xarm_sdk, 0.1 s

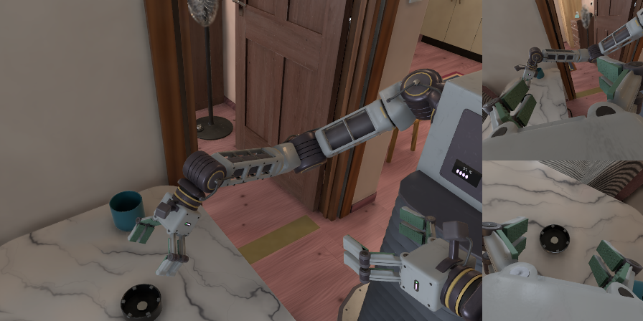R 814 -271 140, 69 15 -71, 21 -98 0, 112. L 502 45 362, 1 -97 -23, -100 -2 3, 112. Camera 913 338 850, -38 -70 -60, -88 47 1
right.set_servo_cartesian([814.3, -270.5, 140.0, -179.8, -45.0, 11.9])
right.set_gripper_position(849)
left.set_servo_cartesian([501.7, 45.1, 361.8, 171.7, -76.6, -80.8])
left.set_gripper_position(850)

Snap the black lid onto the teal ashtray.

right.set_servo_cartesian([840.1, -258.7, 108.1, -179.8, -45.1, 11.7])
left.set_servo_cartesian([501.7, 45.3, 362.0, 172.0, -76.6, -81.1])
